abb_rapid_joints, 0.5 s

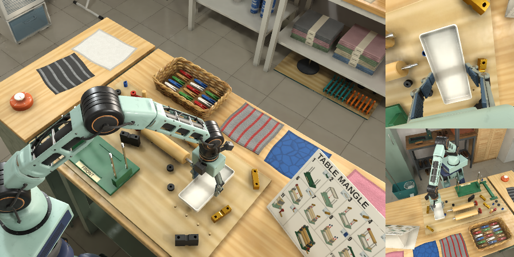R joints 51 46 0 84 0 49 -31, 392 -449 70, 0 -2 -100, -34 -94 2, 89. Torso joints 414. Base. Camera -270 -619 1253, 58 20 -79, 37 -93 3
MoveAbsJ [50.6,46.4,-0.5,84.2,-0.3,48.5,-30.9], vmax, fine, tool0;
g_MoveTo 89.3;
Set_torso [414.4];
Set_base [0.0,0.0,0.0];

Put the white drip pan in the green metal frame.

MoveAbsJ [44.5,32.5,-3.4,89.4,1.6,57.4,-16.6], vmax, fine, tool0;
g_MoveTo 83.7;
Set_base [0.1,0.0,0.0];
